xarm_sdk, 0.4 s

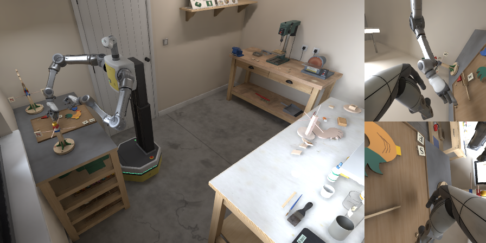R 692 -139 963, 60 3 -80, -43 85 -29, 32, tips 14 18 124, 17 83 125, 7 47 80, -11 43 71. L 554 -15 1104, 69 -33 -64, -13 82 -56, 12, tips 16 -30 122, 18 -71 124, 7 -47 80, -11 -44 71. Base. Camera 750 1804 2081, -50 -63 -59, -78 62 0
right.set_servo_cartesian([692.4, -139.2, 963.2, -159.8, 31.7, -142.0])
right.set_gripper_position(260)
right.move_thumb(14.1, 17.5, 123.8)
right.move_index(16.6, 83.5, 125.0)
right.move_middle(6.6, 47.3, 80.4)
right.move_ring(-10.9, 43.4, 71.4)
left.set_servo_cartesian([554.1, -14.6, 1104.5, -138.8, 31.5, -146.2])
left.set_gripper_position(102)
left.move_thumb(16.4, -30.5, 122.4)
left.move_index(17.7, -70.8, 123.7)
left.move_middle(7.0, -47.4, 80.0)
left.move_ring(-10.6, -43.5, 71.2)
base.move(0.0, 0.0, 0.0)

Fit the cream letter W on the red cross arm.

right.set_servo_cartesian([668.6, -191.8, 946.0, -172.9, 19.0, -167.2])
right.move_thumb(14.3, 17.4, 123.8)
right.move_index(16.6, 83.7, 125.0)
right.move_middle(6.6, 47.3, 80.5)
right.move_ring(-10.4, 43.4, 71.7)
left.set_gripper_position(104)
left.move_thumb(16.7, -31.0, 122.4)
left.move_index(17.7, -70.4, 123.7)
left.move_middle(6.9, -47.5, 80.1)
left.move_ring(-10.6, -43.1, 70.8)
base.move(0.0, 0.1, 0.0)
